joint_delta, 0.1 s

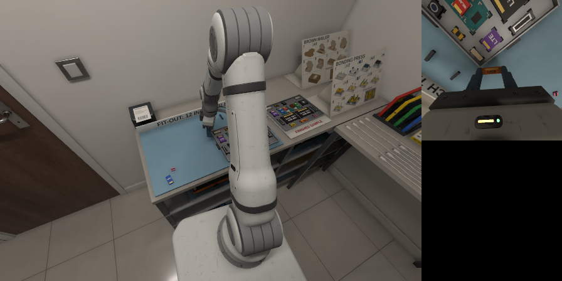R joints 4 30 115 0 35 112, 538 -35 62, 0 0 -100, -89 45 0, 43. Torso joints 492. Base. Head -17 52. Camera -4 128 697, 59 -18 -78, -29 -96 0

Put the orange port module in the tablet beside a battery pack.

R543481538502482225494
